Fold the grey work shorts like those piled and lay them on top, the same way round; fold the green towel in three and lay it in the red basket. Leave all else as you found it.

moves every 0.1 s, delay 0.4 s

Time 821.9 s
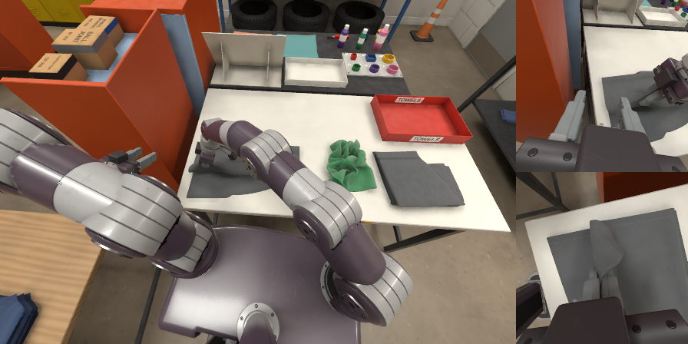C560 R450679362469595505511499599006e506591312 L410643350530550581594499466046e426554287 E512560

R502499511 B488499500
R502498509 B490499500
R502499507 B492499500
R502500504 B494499500
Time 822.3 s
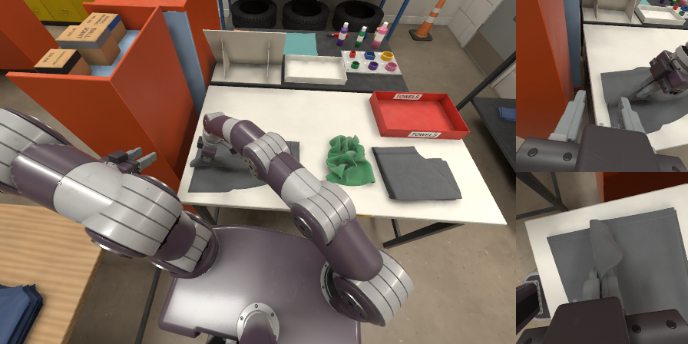C560 R450679368469595505511499599006e507597315 L410643350530550581594499466046e425554288 E512560

R501499503
hold
hold
hold
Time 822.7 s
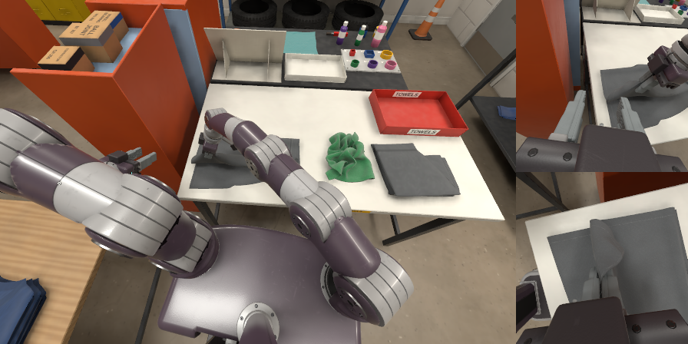C560 R451679372469595505511498599006e507601316 L410643350530550582594500466046e425554288 E512560

hold
hold
hold
hold
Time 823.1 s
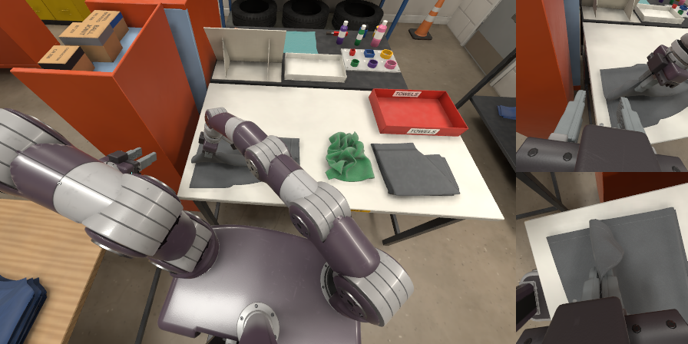C560 R451679372469595505511498599006e507601316 L410643350530550581594499466046e425554287 E512560

hold
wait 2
Re498496501 Le500501500
hold
hold
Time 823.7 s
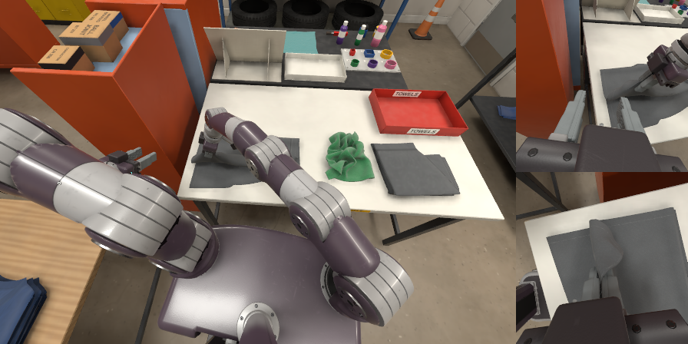C560 R451679372469595505511498599006e507601316 L410643350530550581594499466046e425554287 E512560

hold
R500499498503500500500
R500499497505500499500
R499498496507500499500
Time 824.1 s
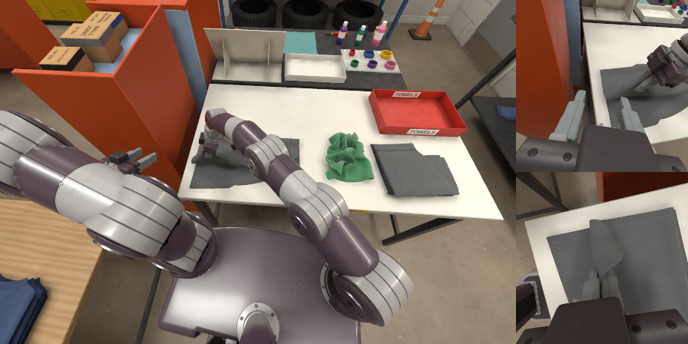C560 R451680372469595505511498599006e507601317 L410644350530550581594500466046e426555287 E512560

R499499495508500499500
R499499494509500499500
R499499494510500499500
R499499495511500499500
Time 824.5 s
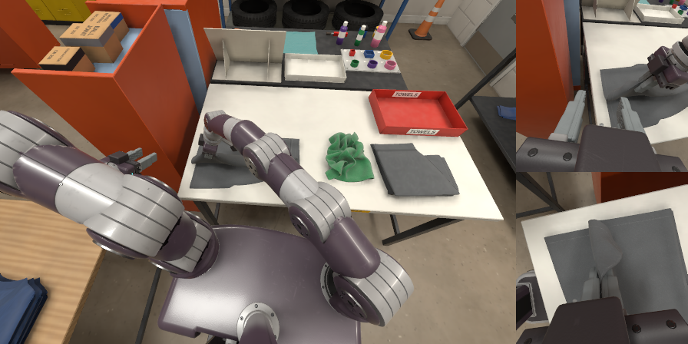C560 R450680372470595511511492599006e506596315 L410644350530550581594499466046e426555287 E512560

R500499495511500499500
R499499494511500498500
R500500495512500498500
R500500494512500499500
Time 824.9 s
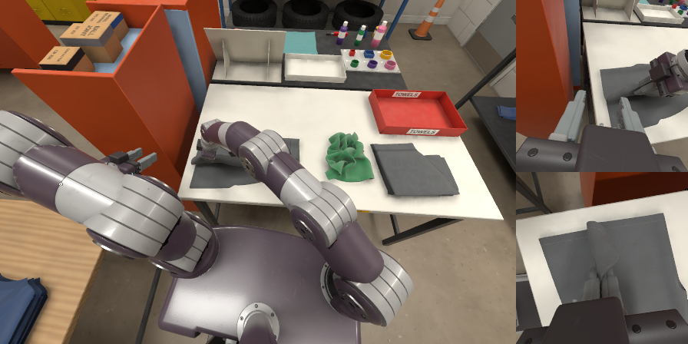C560 R450680370471593525511478597006e504590311 L410644350530550581594499466046e426555287 E512560

R499500494512500499500
R499500494512500498500
R500500495511500498500
R500500495511500499500
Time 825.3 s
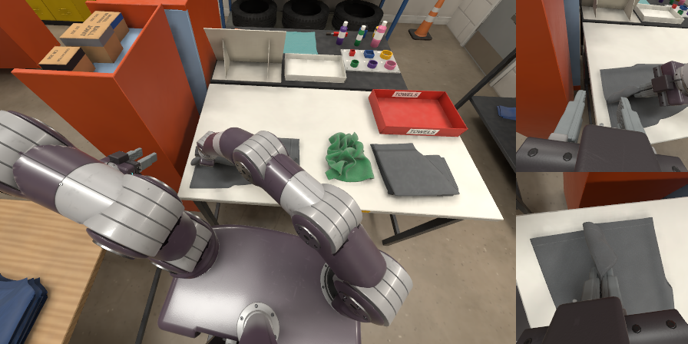C560 R449681368473588540510461592006e502586306 L410644350530550581594499466046e426555287 E512560

R499501495512500499500
R500501494513501499500
R500502494513501499500
R500503494512500499500
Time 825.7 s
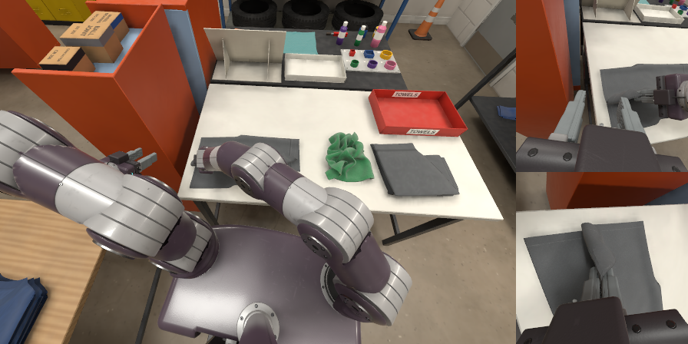C560 R449681366475581554508447584006e503590299 L410644350530550581594499466046e426555288 E512560

R500504494512500499500
R500504494511500500500
R500505494511500500500
R500505495510500499500
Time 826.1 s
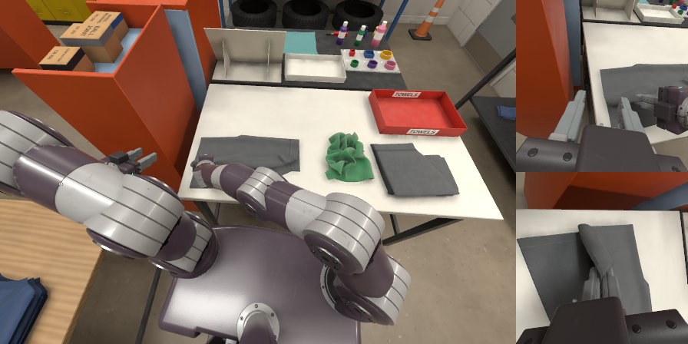C560 R448683364476570567507432573006e505599291 L410644350530550581594499466046e426555288 E512560

R501505495509500499500
R501503495508500499500
R501499499500500500500
hold
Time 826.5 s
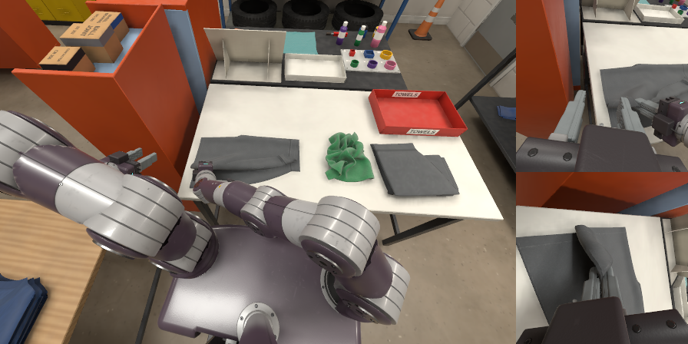C560 R448685362477559577506422562006e506608285 L410644350530550581594500466046e426555288 E512560

hold
hold
hold
hold
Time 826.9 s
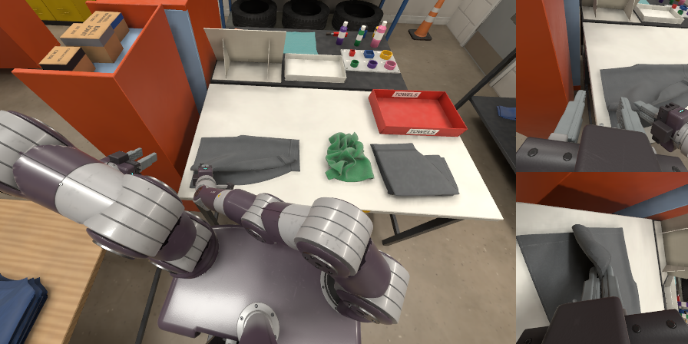C560 R448685361477557579506420559006e506610285 L410644350530550582594500466046e426555288 E512560

hold
hold
hold
hold
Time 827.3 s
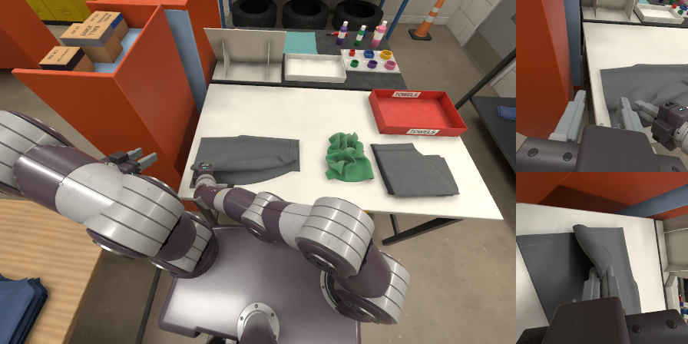C560 R448685361477557579506420559006e506610285 L410644350530550582594499466046e426555288 E512560

Re496495503 Le500501500
R501499500e491489506 Le501501500
hold
hold
hold
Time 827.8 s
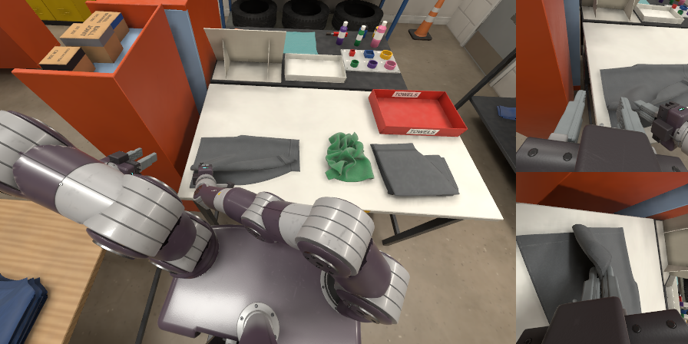C560 R448685361477557579506420559006e505609285 L410644350530550581594499466046e426555288 E512560

hold
hold
hold
R500500498
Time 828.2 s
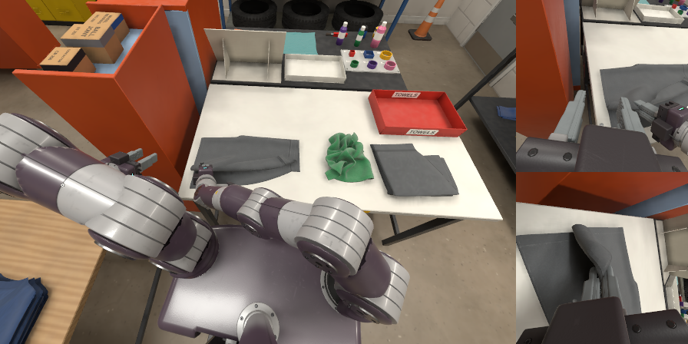C560 R448686361477557579506420559006e504607286 L410644350530550581594499466046e426556287 E512560

R500503494498499501500
R501507489496499502500
R501512486494498502500
R501516485494498502500
R503518486494499502500
R501499499500500500500
hold
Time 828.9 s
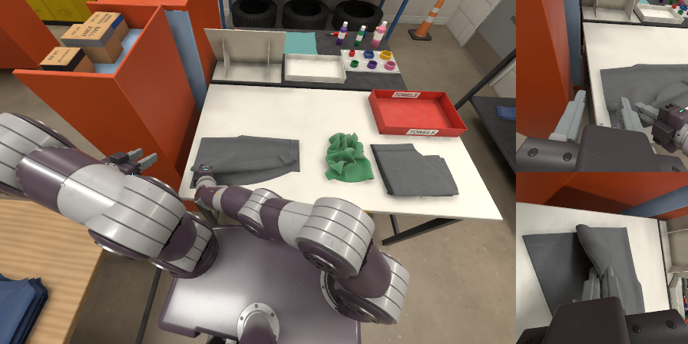C560 R448688358476560577507422563006e505607285 L410644350530550581594499466046e426556287 E512560

R500494503
hold
hold
hold
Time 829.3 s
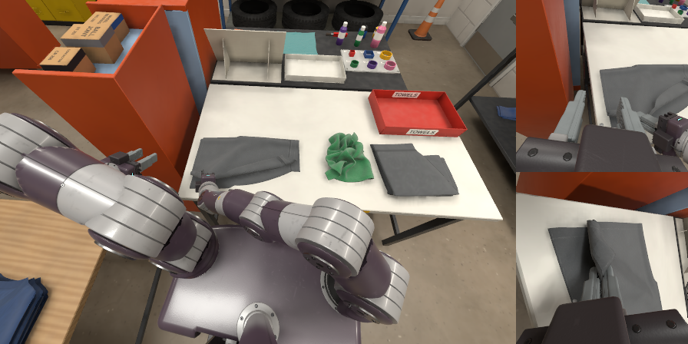C560 R447691356474562574507425565006e505608285 L410644350530550581594499466046e426556287 E512560

hold
hold
hold
hold
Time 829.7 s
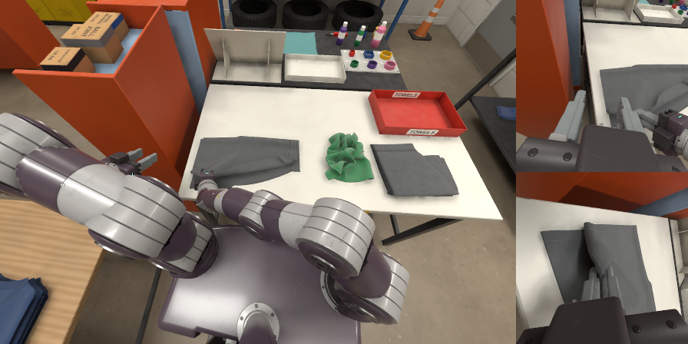C560 R448691356474562574507425565006e505608285 L410644350530550581594499466046e426556287 E512560

hold
hold
hold
hold
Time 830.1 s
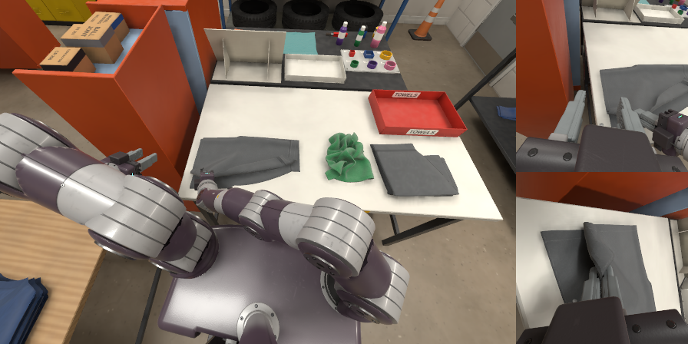C560 R448691356474562574507425565006e505608285 L410644350530550581594499466046e426556287 E512560

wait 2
R501500499497500501500
R501501499494500501500
R501502499492500501500
R501503498491499501500
R502504498490499501500
R502505498489500501500
R503508497489501501500
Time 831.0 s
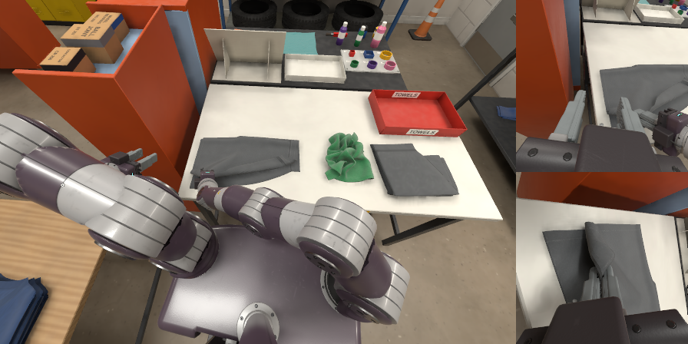C560 R448692356473567569508430571006e505606286 L410644350530550582594499466046e426556287 E512560

R504511496490501500500
R505514496492501499500
R505513496493501499500
R503508497
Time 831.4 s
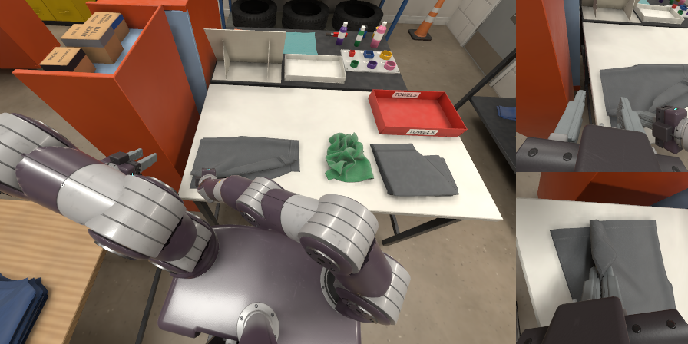C560 R448695355472576558509442581006e503602291 L410644350530550582594500466046e426556287 E512560

hold
R501499499
hold
R501499499500500500520
